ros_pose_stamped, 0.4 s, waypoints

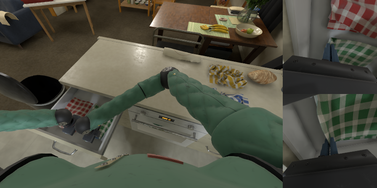R 331 289 803, 0 0 -100, 95 -30 0, 5. L 370 410 814, 0 0 -100, 95 -30 0, 2. Base. Head 0 55. Camera 128 5 1580, 57 0 -82, 0 -100 0
right_pose: {position: {x: 0.3311, y: 0.2894, z: 0.8031}, orientation: {x: 0.806, y: 0.592, z: -0.001, w: 0.000}}
right_gripper: {position: 0.0048}
left_pose: {position: {x: 0.3702, y: 0.4095, z: 0.8143}, orientation: {x: 0.805, y: 0.593, z: -0.002, w: 0.000}}
left_gripper: {position: 0.0022}
base: {forward: 0.0000, left: 0.0000, turn_left: 0.000}
head: {pan: -0.002, tilt: 0.959}

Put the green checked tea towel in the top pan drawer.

right_pose: {position: {x: 0.3264, y: 0.2905, z: 0.7937}, orientation: {x: 0.806, y: 0.592, z: -0.001, w: 0.000}}
right_gripper: {position: 0.0066}
left_pose: {position: {x: 0.3663, y: 0.4112, z: 0.8053}, orientation: {x: 0.805, y: 0.593, z: -0.002, w: 0.000}}
left_gripper: {position: 0.0021}
base: {forward: 0.0000, left: -0.0001, turn_left: 0.000}
